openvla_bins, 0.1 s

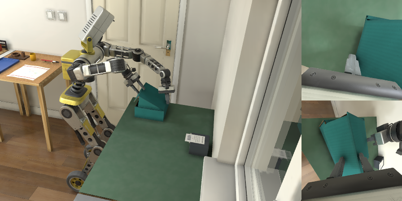R -72 -75 2022, 62 74 27, 75 -46 -46, 45. L 122 13 2025, 11 95 28, -97 5 23, 0. Base. Camera 1124, 5 -86 -51

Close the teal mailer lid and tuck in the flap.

128 128 128 128 128 128 104 127 128 128 128 128 128 0 128 128 128
